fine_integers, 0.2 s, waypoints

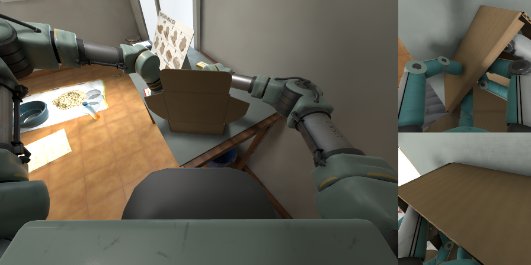R 546 88 29, -7 61 -79, -63 -64 -44, 0, tips 0 -7 133, 6 3 134, -7 4 134. L 516 111 61, 1 -23 -97, 80 -58 15, 13, tips 0 18 131, 12 -5 132, -12 -1 130. Base. Head 0 54. Camera 99 -1 494, 59 0 -81, 0 -100 0
54650,8779,2940,-23816,8105,3769,0,0,-676,13287,587,293,13355,-703,369,13369,51590,11136,6073,26134,13084,-1430,1267,0,1827,13056,1193,-549,13166,-1159,-66,13031,0,0,0,-35,9374

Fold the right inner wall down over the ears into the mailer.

54572,9097,2394,-23858,8095,3861,885,0,808,12091,-1405,-802,11455,1297,-729,11467,51512,11128,6170,26077,13024,-1500,2227,0,2130,13209,1749,-1003,13219,-1914,-828,13186,6,-7,2,-64,9361
